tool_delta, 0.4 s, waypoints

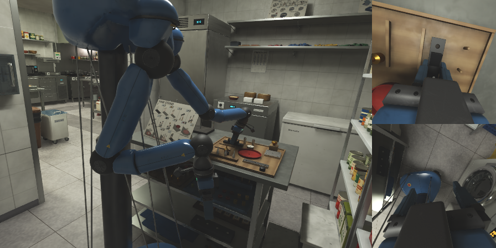R 96 465 641, 15 99 0, 6 -1 -100, 94. L 355 490 1396, -23 97 13, 52 0 86, 31. Base. Camera 1383, 1 26 96, 100 -5 0

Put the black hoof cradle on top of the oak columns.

R500500500 L547561412494489552469 B500500500
